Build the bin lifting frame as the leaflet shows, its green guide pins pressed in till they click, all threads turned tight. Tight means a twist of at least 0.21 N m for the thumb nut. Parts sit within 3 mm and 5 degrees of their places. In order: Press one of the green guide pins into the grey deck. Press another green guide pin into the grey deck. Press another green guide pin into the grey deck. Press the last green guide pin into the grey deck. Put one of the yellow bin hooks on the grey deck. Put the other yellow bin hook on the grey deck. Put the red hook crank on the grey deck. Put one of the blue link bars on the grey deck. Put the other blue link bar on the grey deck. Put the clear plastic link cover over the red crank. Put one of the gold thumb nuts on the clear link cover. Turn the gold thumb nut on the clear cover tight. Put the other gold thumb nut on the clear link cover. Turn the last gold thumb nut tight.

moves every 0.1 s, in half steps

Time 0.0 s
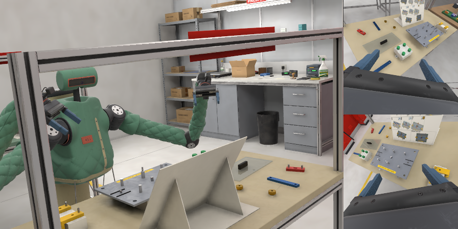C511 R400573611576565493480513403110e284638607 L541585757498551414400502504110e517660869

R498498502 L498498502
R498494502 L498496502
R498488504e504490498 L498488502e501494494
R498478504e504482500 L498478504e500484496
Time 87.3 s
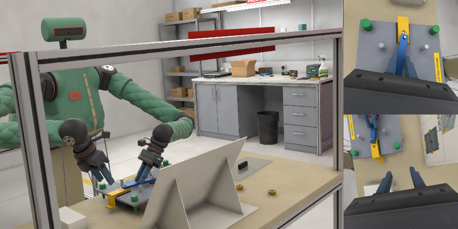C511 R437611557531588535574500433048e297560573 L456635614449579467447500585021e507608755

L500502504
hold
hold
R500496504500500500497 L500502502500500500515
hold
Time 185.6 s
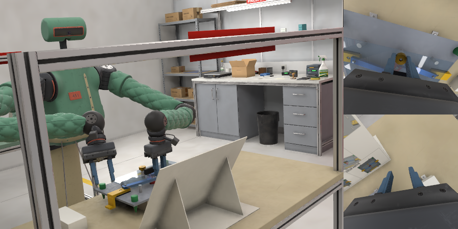C511 R436611554521584450407500462043e299557572 L478630619500600500429500430027e508592742

L500496502500536500500
L500496502500574500500
L500496502500598500500
L500496502500602500500
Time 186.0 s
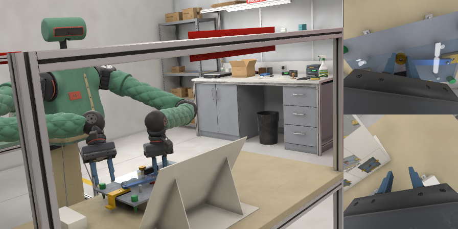C511 R436611554521584450408500462043e299557572 L479630619500600500402500479027e510587742

L500496502500604500500
L498496502500604500500
L498496502500604500500
L498496502500604500500
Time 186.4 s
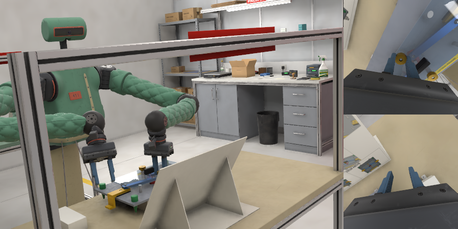C511 R436611554521584450408500462043e299557572 L479630619500600500415500552027e513580742

L498496502500604500500e499484488
L496496502500604500500
L496496502500604500500
L496496502500606500500
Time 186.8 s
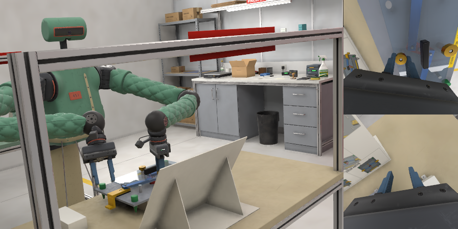C511 R436611554521584450408500462043e299557572 L479630619500600500475500597027e515575741

L496496504500602500500
L496496504500604500500
L494496505500602500500
L494496505500604500500
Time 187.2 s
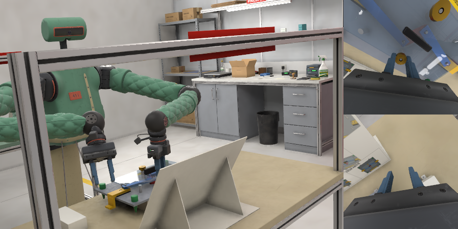C511 R436611554521584450407500462043e299557572 L479630619500600500549500587027e516569741

L495496507500606500500
L497496506500606500500
L497496506500606500500
L497496506500600500500
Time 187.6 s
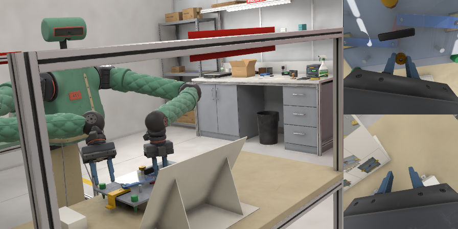C511 R436611554521584450407500462043e299557572 L479630619500600500593500536027e517565740

L497496506500570500500
hold
hold
L499496508500500498500
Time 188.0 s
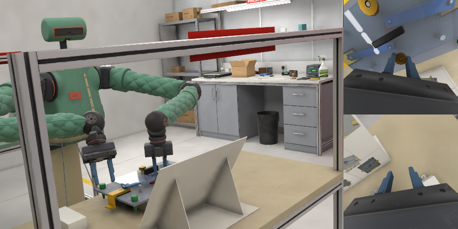C511 R436611554521584450407500462043e299557572 L479630619500600500600500506027e517563740

hold
L499496508502500500513
hold
hold
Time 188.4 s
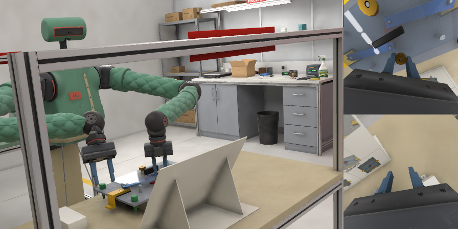C511 R436611554521584450407500462043e299557572 L479630619500600500600500506039e517563740

hold
L498498502500496500500
L498500500500464500500e489520487
L498498500500424500500
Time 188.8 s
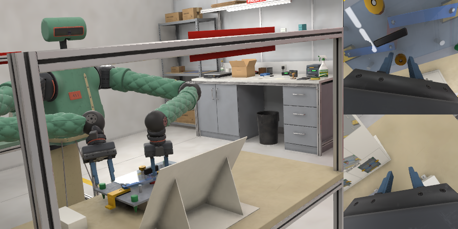C511 R436611554521584450408500462043e299557572 L479630619500600500597500523040e517564740

L500498502500402500500
L500498504500396500500
L500496504500396500500
L498494504500398500500
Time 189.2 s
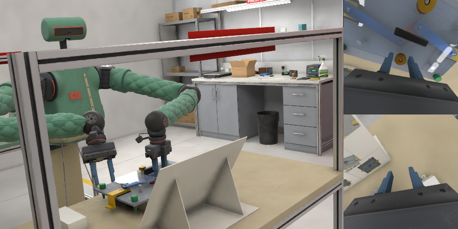C511 R436611554521584450408500462043e299557572 L479630619500600500554500584040e516568741

L498496504500396500500e487534491
L498498502500394500500
L500498502500396498500
L500498502500396498500
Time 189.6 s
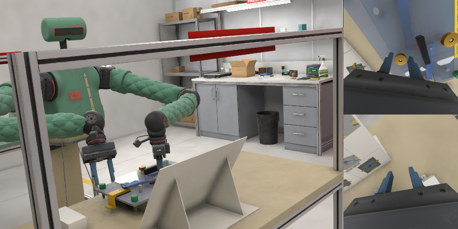C511 R436611554521584450408500462043e299557572 L479630619500600501489499599040e515573741

L498498504498396500500
L498496504498396500500
L500496504500398500500
L500498502500396500500
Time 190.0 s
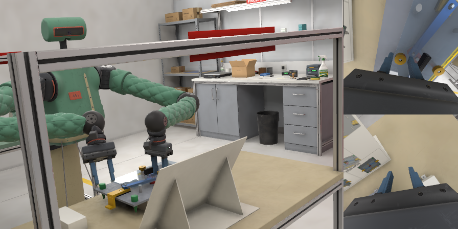C511 R436611554521584450407500462043e299557572 L479630619500600500417500556040e514578741

L500498502500398498500e483534492
L498498504500396500500
L498496502500396500500
L498496502500398500500
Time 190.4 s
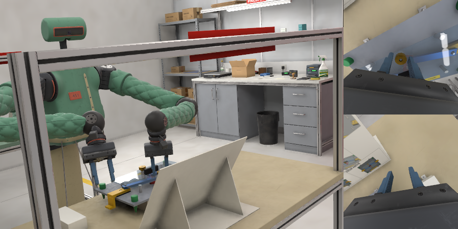C511 R436611554521584450407500462043e299557572 L479630619500600500402500482040e511585742

L498498502500398498500
L498498504500400498500e477540490
L498496502498434500500
L498498502500472500500
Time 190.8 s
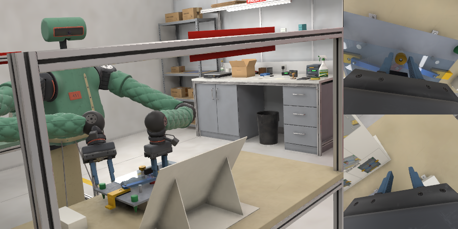C511 R436611554521584450408500462043e299557572 L479630619500600500428500430040e509592742

L500496502
hold
L500496504500500500494
hold
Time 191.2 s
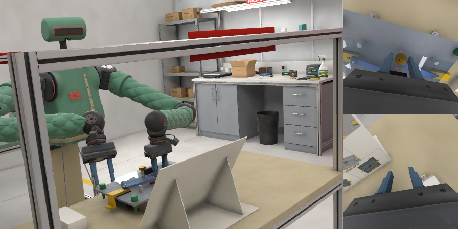C511 R436611554521584450407500462043e299557572 L479630619500600501429500430034e508591741

hold
L498498502498502500494
hold
L500498504500500500494
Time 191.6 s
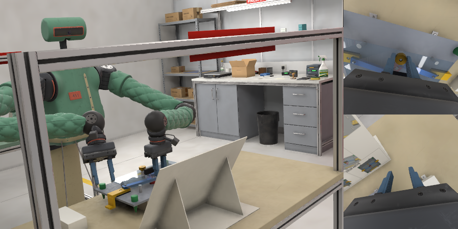C511 R436611554521584450408500462043e299557572 L479630619500600500428500430028e509592742

hold
hold
L500496504500502500500
L500496504500534500494
L500496502500576500500
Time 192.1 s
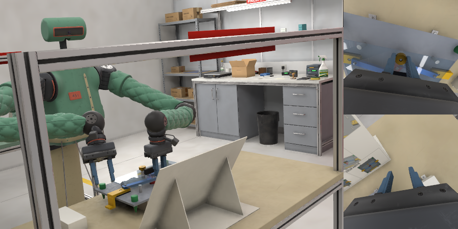C511 R436611554521584450407500462043e299557572 L479630619500600500426500432027e509591742

L500496502500600500500
L500496502500604500500
L498496502500606500500
L498496502500606500500
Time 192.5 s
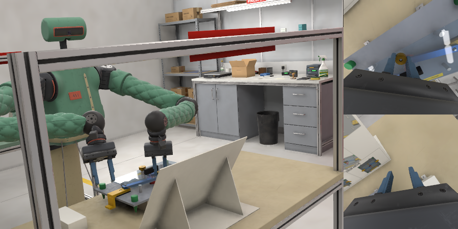C511 R436611554521584450408500462043e299557572 L479630619500600500400500508027e512583742

L498496502500604500500
L498496502500604500500e501480488
L498496504500608500500
L498496504500606500500
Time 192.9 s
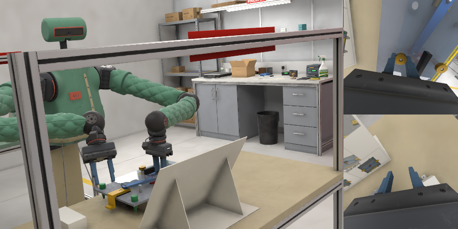C511 R436611554521584450408500462043e299557572 L479631619500600500436500577027e514577741

L496496504500604500500
L496496504500606500500
L496496504500606500500
L496496504500606500500
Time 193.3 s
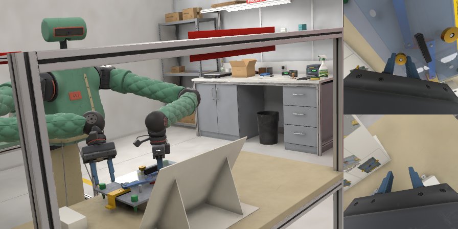C511 R436611554521584450407500462043e299557572 L479631619500600500507500600027e516571741

L496496504500606500500
L496496504500604500500
L496496504500604500500
L497496506500608500500e495494488
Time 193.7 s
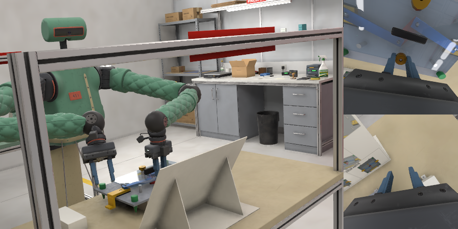C511 R436611554521584450407500462043e299557572 L479631619500600500569500573027e516566740

L497496506500606500500
L497496506500602500500
L497496506500570500500
L498496504500532500500
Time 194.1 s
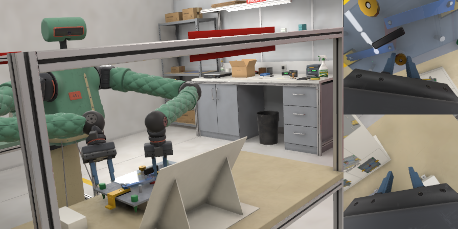C511 R436611554521584450408500462043e299557572 L479631619500600500600500504029e517564740

L498496502500508500504
hold
hold
hold
hold
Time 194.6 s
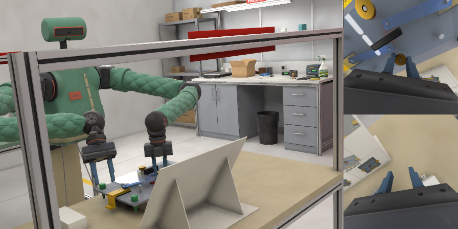C511 R436611554521584450408500462043e299557572 L479631619500600500600500501028e517564740

L498496502500502500536
hold
hold
hold
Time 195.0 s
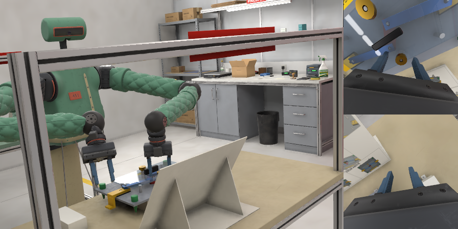C511 R436611554521584450407500462043e299557572 L478631619500600500600500500064e517564740

L500490504
L500470504
L503448510500496500500
L511428527500484500500
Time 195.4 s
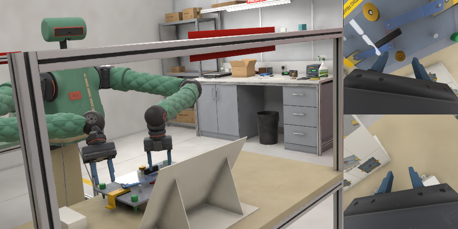C511 R436611554521584450408500462043e299557572 L479625620500600500600500501064e518561741

L523426550500476500500
L535440575500472500500
L545456592500470500500
L547476600500470500500
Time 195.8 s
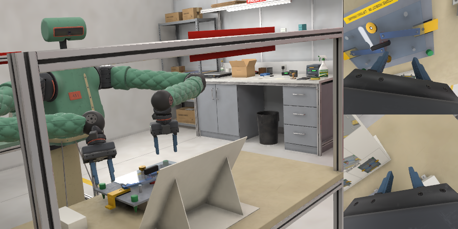C511 R436611554521584450408500462043e299557572 L487612636500600500597500524064e525555755

L547488598500472500500
L545496594500472502500
L537500579502476502500
L527504558502482500500
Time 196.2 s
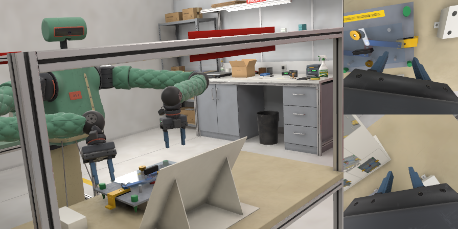C511 R436611554521584450407500462043e298557572 L496612654500600500591500542064e530555775

L515502535500490500500
L505500516
hold
L498498502
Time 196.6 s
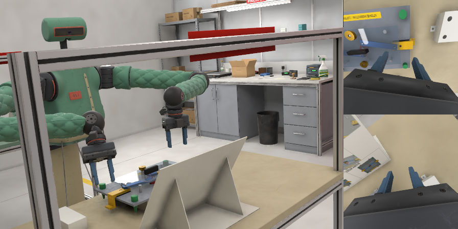C511 R436611554521584450407500462043e298557572 L498612657500600500590500544064e531555780

hold
hold
hold
hold
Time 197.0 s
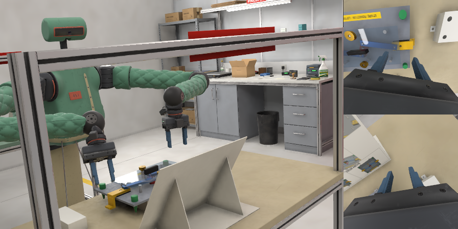C511 R436611554521584450408500462043e299557572 L498612657500600500590500544064e531555780

hold
hold
hold
hold
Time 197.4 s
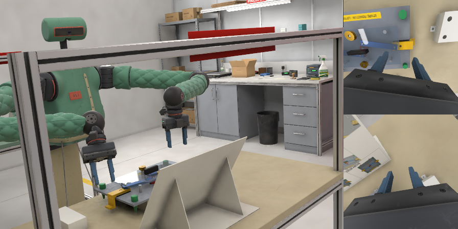C511 R436611554521584450408500462043e299557572 L498612657500600500590500544064e531555780

done
